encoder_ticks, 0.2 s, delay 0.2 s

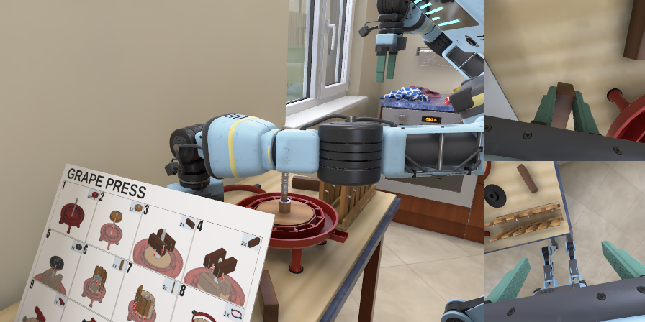R joints 159 32 -89 99 -53 105 -107, 412 -130 1175, 0 0 -100, 0 -100 0, 110. L joints 123 49 -101 51 97 -84 -23, 619 508 874, 1 0 -100, -41 -91 0, 25. Torso joints 368. Base. Camera 149 1008 1264, 55 -78 -31, -82 -57 -1
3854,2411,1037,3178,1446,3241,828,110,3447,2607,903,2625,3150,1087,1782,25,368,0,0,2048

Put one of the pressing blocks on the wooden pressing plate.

3858,2410,1039,3175,1448,3244,828,110,3604,2742,883,2878,3150,972,1770,0,366,0,0,2048
